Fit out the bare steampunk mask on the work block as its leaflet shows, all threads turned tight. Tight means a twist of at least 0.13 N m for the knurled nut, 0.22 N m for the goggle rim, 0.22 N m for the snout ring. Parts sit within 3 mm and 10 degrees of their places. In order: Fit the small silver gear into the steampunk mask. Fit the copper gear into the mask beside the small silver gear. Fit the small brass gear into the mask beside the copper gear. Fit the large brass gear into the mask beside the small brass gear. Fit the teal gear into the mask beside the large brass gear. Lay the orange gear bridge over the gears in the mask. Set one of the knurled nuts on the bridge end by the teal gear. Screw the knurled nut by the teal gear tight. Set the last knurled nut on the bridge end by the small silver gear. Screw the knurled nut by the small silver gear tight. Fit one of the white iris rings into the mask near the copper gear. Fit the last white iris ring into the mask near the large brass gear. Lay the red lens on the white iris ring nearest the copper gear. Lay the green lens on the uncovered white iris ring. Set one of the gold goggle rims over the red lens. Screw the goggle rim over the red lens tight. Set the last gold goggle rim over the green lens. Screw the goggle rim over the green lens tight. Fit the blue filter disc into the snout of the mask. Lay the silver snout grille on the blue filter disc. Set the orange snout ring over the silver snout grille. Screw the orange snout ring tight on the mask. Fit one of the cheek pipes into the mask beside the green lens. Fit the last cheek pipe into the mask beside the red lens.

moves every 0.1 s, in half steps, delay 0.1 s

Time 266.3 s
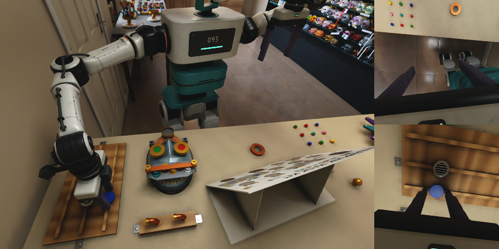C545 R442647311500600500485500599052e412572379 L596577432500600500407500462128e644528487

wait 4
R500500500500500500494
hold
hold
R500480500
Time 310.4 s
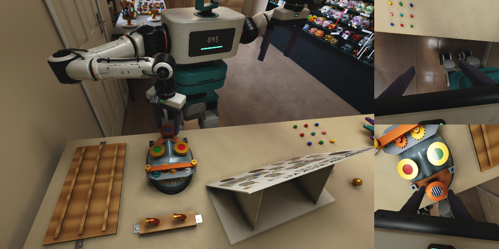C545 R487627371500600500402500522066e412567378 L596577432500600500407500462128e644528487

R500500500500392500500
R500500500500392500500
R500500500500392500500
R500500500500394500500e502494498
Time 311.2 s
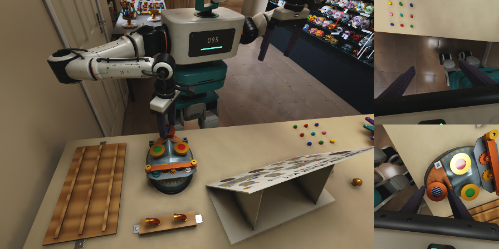C545 R487627371500600500468500405066e412567378 L596577432500600500407500462128e644528487

hold
R500500500500500500488
hold
hold
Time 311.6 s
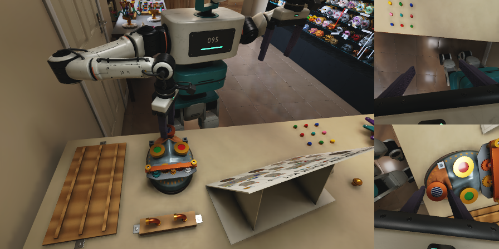C545 R487627370500600500471500404063e412567378 L596577432500600500407500462128e644528487

hold
hold
R500500500500500500493
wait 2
R500500500500532500500
R500500500500566500500
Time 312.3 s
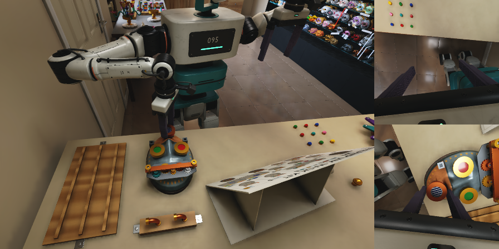C545 R487627370500600500462500408060e412567378 L596577432500600500407500462128e644528487

R500500500500586500500
R500500502500600500500
R500500502500608500500e500494500
R500500502500608500500
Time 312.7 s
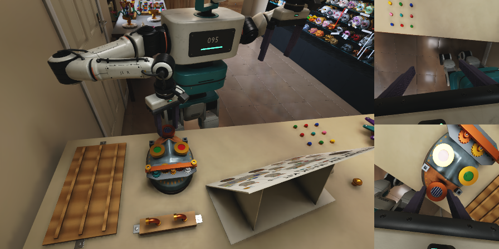C545 R487627370500600500409500458060e412567378 L596577432500600500407500462128e644528487

R500500502500608500500
R500500502500608500500
R500500502502608500500
R502500502502606500500
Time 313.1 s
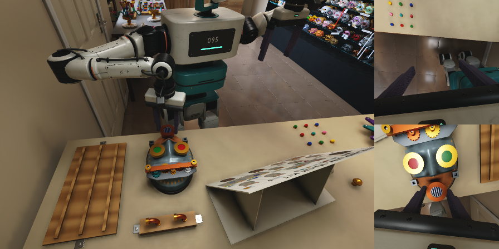C545 R486627370500600500408500539060e412567378 L596577432500600500407500462128e644528487

R502500502500594500500e502494498
R502500502500574500510
R502500502502542500507
R502500502502514500500
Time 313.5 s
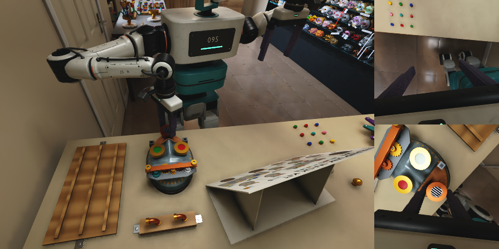C545 R486628370500600500442500581060e412567378 L596577432500600500407500462128e644528487

hold
hold
hold
R500500500500494500500
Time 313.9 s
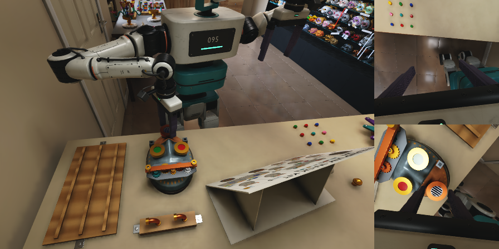C545 R487628371500600500443500582067e412567378 L596577432500600500407500462128e644528487

R500500500500468500500
R500500500500438500500
R500500500500414500500
R500500500500400500500
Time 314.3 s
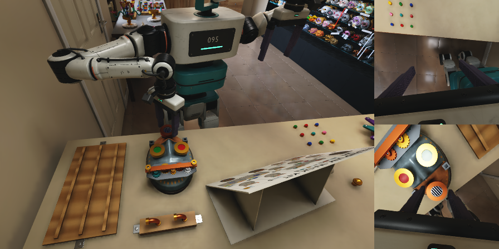C545 R487628371500600500414500551067e412567378 L596577432500600500407500462128e644528487

R500500500500394500500e496498500
R500500498500392500500
R500500498500392500500
R500500500500392500500
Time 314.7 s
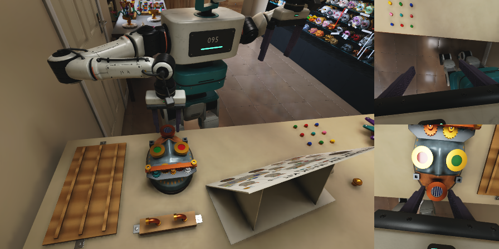C545 R487628370500600500404500471067e412567378 L596577432500600500407500462128e644528487

R500500500500390500500
R500498500500394500500e500492498
R500500500500408500500
R500500500500426500500
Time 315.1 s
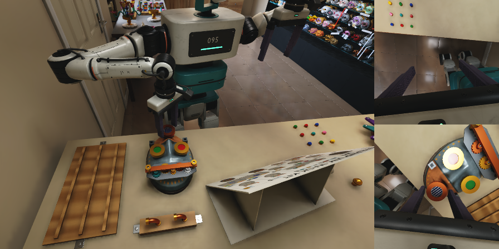C545 R487627370500600500453500412067e412567378 L596577432500600500407500462128e644529487

R500500500500456500500
hold
hold
R500500500500500500488
